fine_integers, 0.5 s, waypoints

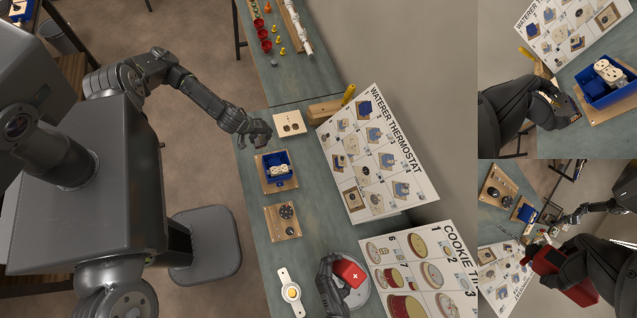R 494 -229 292, 79 56 -26, -58 82 0, 36, tips 19 10 104, 17 59 106, 2 57 106, -10 55 102, -24 83 88. L 406 232 143, 0 1 -100, -99 -14 0, 38, tips 12 -14 104, 20 -64 105, 5 -65 105, -8 -36 48, -19 -35 44. Base. Camera 286 -184 953, 3 40 -92, 98 -20 -6
49428,-22853,29152,-5634,17700,4296,3552,1926,1026,10428,1705,5949,10597,243,5727,10573,-1010,5545,10173,-2426,8296,8823,40583,23189,14283,-23661,20612,147,3815,1235,-1353,10440,2008,-6404,10532,531,-6453,10510,-827,-3616,4777,-1866,-3516,4354,0,0,0

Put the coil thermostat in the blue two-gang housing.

49434,-22931,29184,-5642,17704,4292,2089,1536,3797,9772,1684,4541,10222,317,4807,10271,-1056,5198,10114,-2417,8300,8820,45630,16511,13484,-22339,22058,82,2356,1531,-4333,9553,1838,-4699,10133,490,-5054,10112,-830,-3621,4758,-1844,-3522,4352,2,12,-2
